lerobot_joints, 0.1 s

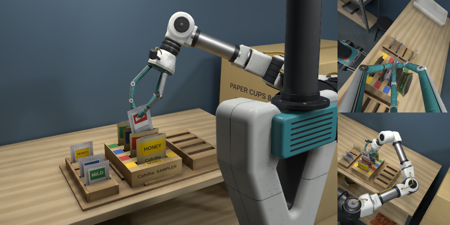R joints 91 36 -67 93 -75 85 -124, 537 34 203, -2 53 -85, 100 3 -1, 7, tips 0 -11 199, 9 5 198, -8 5 199. Torso joints 274. Camera -317 447 538, 81 -49 -33, -52 -85 0
{"j1.pos": 91.4, "j2.pos": 35.5, "j3.pos": -66.5, "j4.pos": 92.5, "j5.pos": -74.7, "j6.pos": 85.0, "j7.pos": -123.5, "grip.pos": 4, "thumb_x.pos": 0.0, "thumb_y.pos": -10.7, "thumb_z.pos": 198.6, "index_x.pos": 8.6, "index_y.pos": 4.9, "index_z.pos": 198.3, "middle_x.pos": -7.9, "middle_y.pos": 4.7, "middle_z.pos": 198.6, "t1.pos": 273.7}

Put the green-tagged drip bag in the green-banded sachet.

{"j1.pos": 84.6, "j2.pos": 40.9, "j3.pos": -63.0, "j4.pos": 95.4, "j5.pos": -72.1, "j6.pos": 78.9, "j7.pos": -128.9, "grip.pos": 4, "thumb_x.pos": 0.0, "thumb_y.pos": -10.7, "thumb_z.pos": 198.2, "index_x.pos": 9.1, "index_y.pos": 5.0, "index_z.pos": 198.8, "middle_x.pos": -7.2, "middle_y.pos": 4.3, "middle_z.pos": 198.3, "t1.pos": 273.6}
